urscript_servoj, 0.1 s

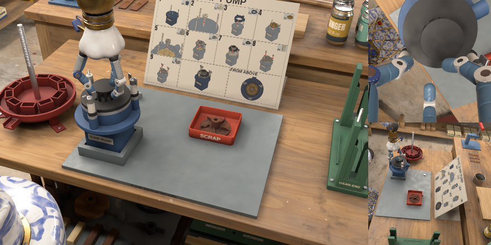R joints 19 10 12 114 -3 55 53, 440 -56 1017, 0 0 -100, 51 -86 0, 42, tips 0 -33 148, 23 14 146, -23 13 146. Torso joints 537. Base. Camera -247 -452 1530, 75 24 -62, 31 -95 1
servoj([0.3377, 0.1828, 0.2091, 1.9980, -0.0448, 0.9606, 0.9287])
rq_move(180)
set_thumb([0.000, -0.033, 0.148])
set_index([0.023, 0.014, 0.146])
set_middle([-0.023, 0.013, 0.146])
set_torso([0.537])
set_base([0.000, 0.000, 0.0000])

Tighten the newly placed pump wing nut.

servoj([0.3665, 0.1533, 0.1926, 2.0357, -0.0370, 0.9468, 0.8814])
rq_move(187)
set_thumb([0.000, -0.026, 0.147])
set_index([0.024, 0.014, 0.146])
set_base([0.000, 0.000, -0.0004])
